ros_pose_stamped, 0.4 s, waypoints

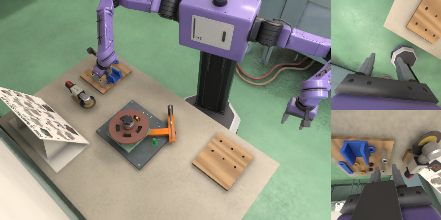R 438 -477 924, -2 -47 -88, 100 -2 -1, 35. L 401 451 1022, 0 0 -100, 1 -100 0, 59. Base. Camera 1121 276 1965, -50 -28 -82, -43 90 -4
right_pose: {position: {x: 0.4383, y: -0.4769, z: 0.9245}, orientation: {x: 0.694, y: 0.679, z: -0.174, w: 0.166}}
right_gripper: {position: 0.0346}
left_pose: {position: {x: 0.4007, y: 0.4506, z: 1.0216}, orientation: {x: 1.000, y: 0.005, z: -0.001, w: 0.000}}
left_gripper: {position: 0.0592}
base: {forward: 0.0000, left: 0.0000, turn_left: 0.000}

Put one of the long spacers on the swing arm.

right_pose: {position: {x: 0.4385, y: -0.4781, z: 0.8786}, orientation: {x: 0.694, y: 0.679, z: -0.174, w: 0.166}}
left_pose: {position: {x: 0.4007, y: 0.4507, z: 1.0215}, orientation: {x: 1.000, y: 0.005, z: -0.001, w: 0.000}}
